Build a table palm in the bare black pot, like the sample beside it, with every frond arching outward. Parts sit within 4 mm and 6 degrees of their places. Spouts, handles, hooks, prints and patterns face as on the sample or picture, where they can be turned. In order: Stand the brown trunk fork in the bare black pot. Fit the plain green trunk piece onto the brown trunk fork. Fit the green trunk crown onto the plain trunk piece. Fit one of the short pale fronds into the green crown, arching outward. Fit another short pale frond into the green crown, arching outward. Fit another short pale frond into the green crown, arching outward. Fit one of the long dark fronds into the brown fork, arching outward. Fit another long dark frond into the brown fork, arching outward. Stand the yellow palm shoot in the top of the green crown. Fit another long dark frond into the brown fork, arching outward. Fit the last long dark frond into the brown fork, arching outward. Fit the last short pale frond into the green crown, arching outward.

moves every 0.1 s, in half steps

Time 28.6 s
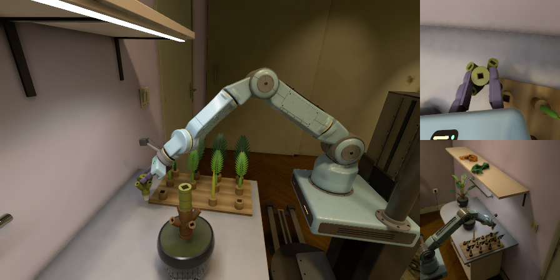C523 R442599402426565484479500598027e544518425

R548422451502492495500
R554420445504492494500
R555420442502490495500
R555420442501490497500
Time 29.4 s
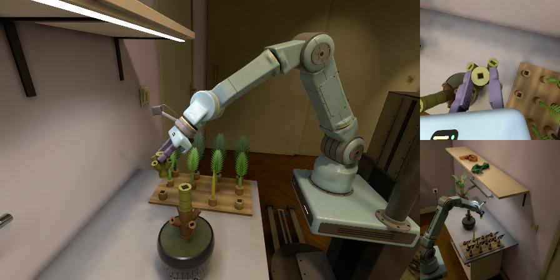C523 R465565378432569476466499594027e572493404

R560424438496488501500
R560426438496490501500
R560426438495490504500
R560430434495488504500
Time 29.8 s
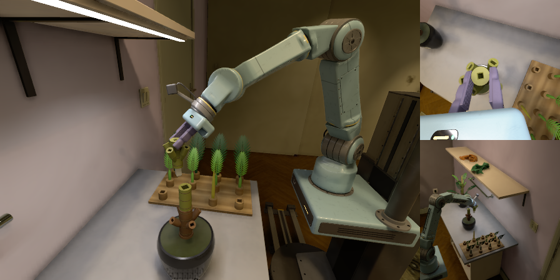C523 R479548365433567468458501591027e586485401

R560438434497488503500
R555464427499490503500
R546492424501490502500
R530508439501492502500
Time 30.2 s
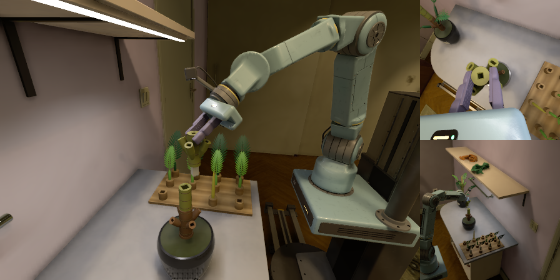C523 R490540349434565462451501587027e596482397

R520510462501496502500
R508508482
R502504493500498500500
hold
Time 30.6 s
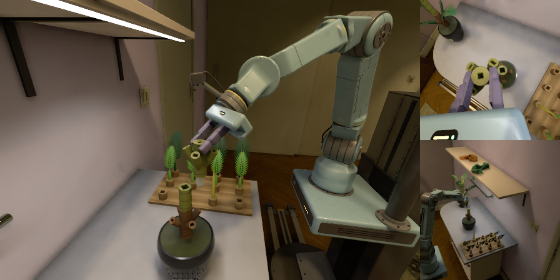C523 R493542344435565461449500586027e597483395

hold
R488500507
R472504515
R459508522502500499500
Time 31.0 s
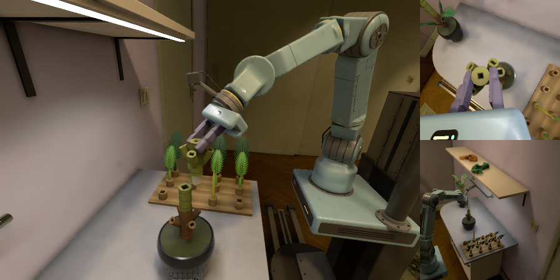C523 R490542346435565461449500586027e594483396

R461510522
R474514515501500502500
R488520507
R498518501
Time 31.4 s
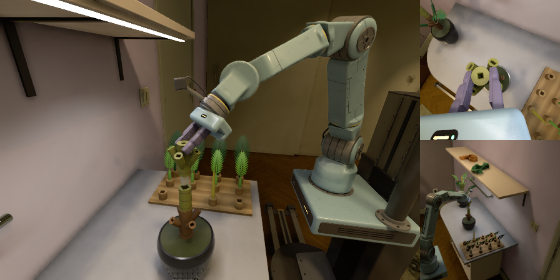C523 R484545349434565461449499586027e589485397

R500514500
R500512500
R502514499502498499500
R502518499
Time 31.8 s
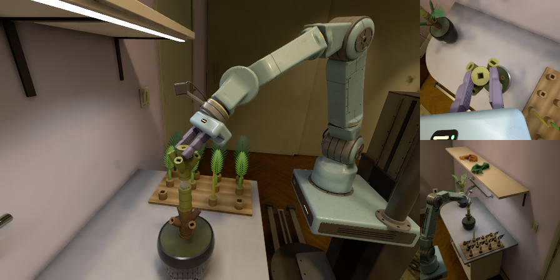C523 R484547349434564461448499586027e588485397

R500522500
hold
hold
hold
R497526499
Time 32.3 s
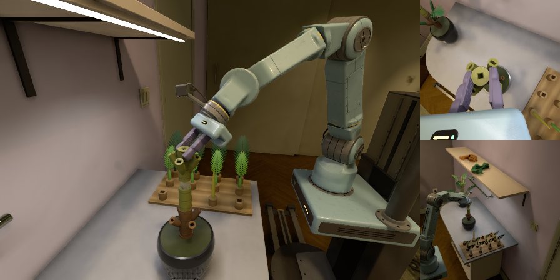C523 R484548349434564461448499586027e588485398

R497534499506500498500
R497540499
R498546501
R498550501
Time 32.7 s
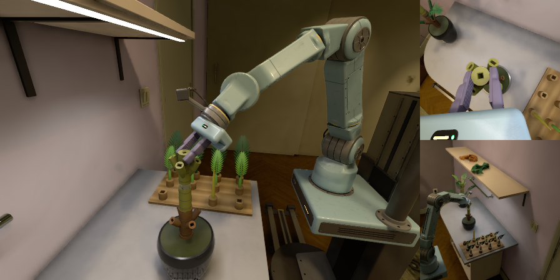C523 R484551349433563461448499586027e587486398

R497548499
hold
hold
R498528501
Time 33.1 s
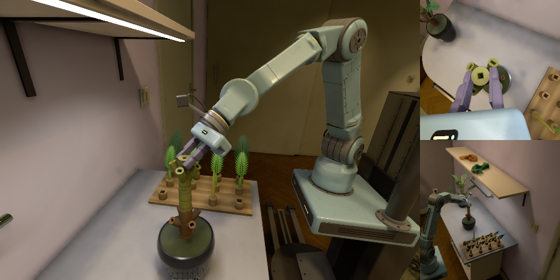C523 R484553349433564461448499586027e585486399

hold
hold
R497514499502500495500
R497504499500502496500
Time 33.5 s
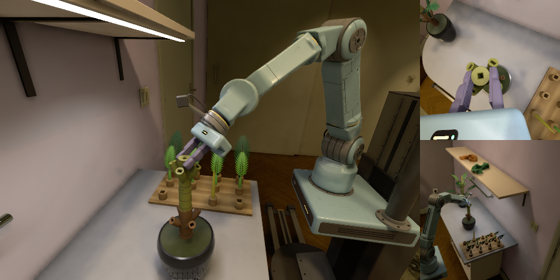C523 R484554349434564461448499586027e585486399

R497500499
R500500500499500498500
hold
hold
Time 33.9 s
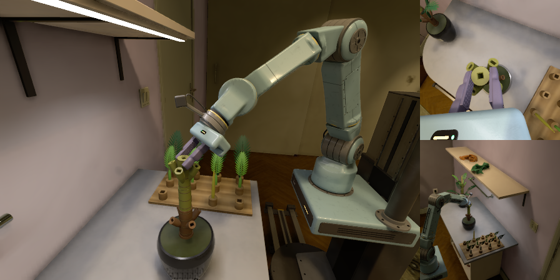C523 R484554349434564461449500586027e585487398

hold
hold
R502500499499500498512
hold
R500500500
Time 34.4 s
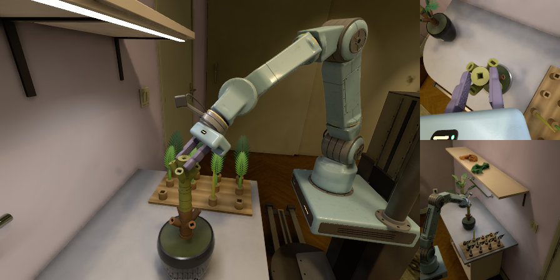C523 R484554349435565461449500586038e586486398

hold
hold
R502496506
R506490510
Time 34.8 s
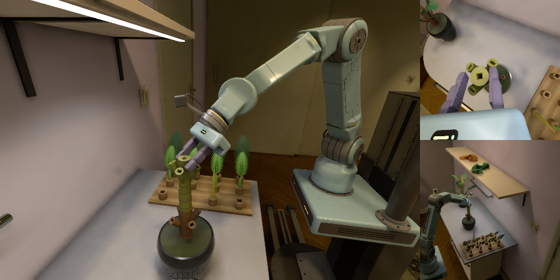C523 R484553349435565461449500586039e586486398

R517480517
R530476523502498499500e532480522
R550480534514492497500e546476523
R563492546527486492500
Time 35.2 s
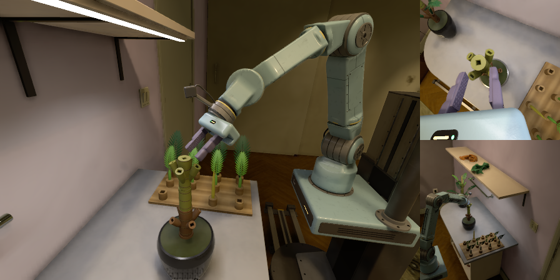C523 R490549354436567462446497584039e592482402

R575510554537478485500
R577528560547472482500
R574540563553472481500
R568546564555472481500
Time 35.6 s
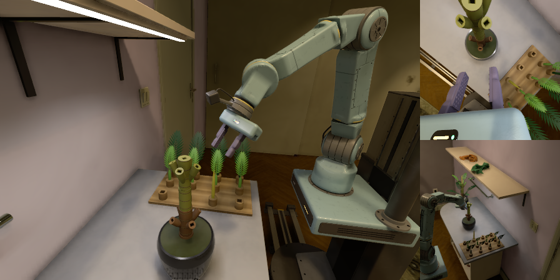C523 R507554367451584476431479569039e602478405

R562554564556474478500
R555562564556474478500
R546570562557476480500
R539576562557478482500
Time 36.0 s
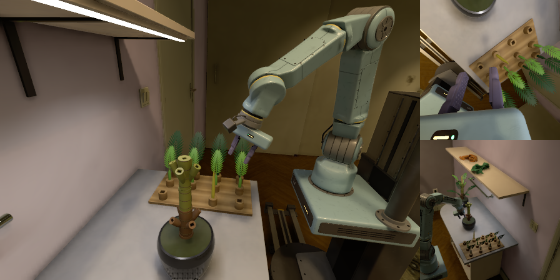C523 R519566381466594504416468543039e603479402

R535580562559478481500
R533580562558478479500
R533582562558478479500
R530582561557478480500
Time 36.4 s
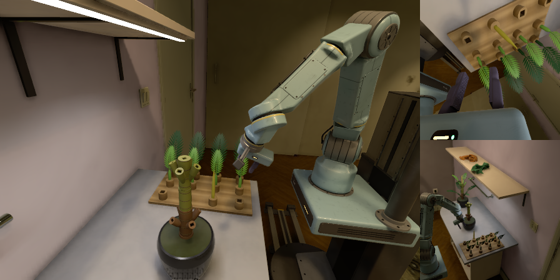C523 R526583394475589538406468514039e598484390

R528582560556478478500
R525582559554478474500
R521578554550480474500
R516570547542484475500
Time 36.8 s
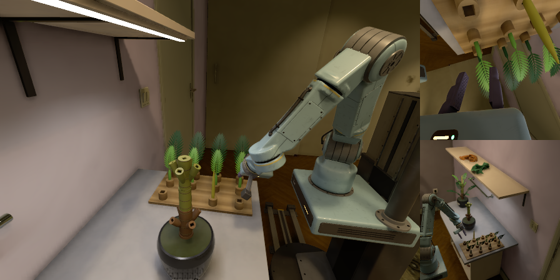C523 R531600407481572567402485488039e589498371

R514554535531488481500
R510536526523492487500
R505518513512496493500
R500506504503498497500
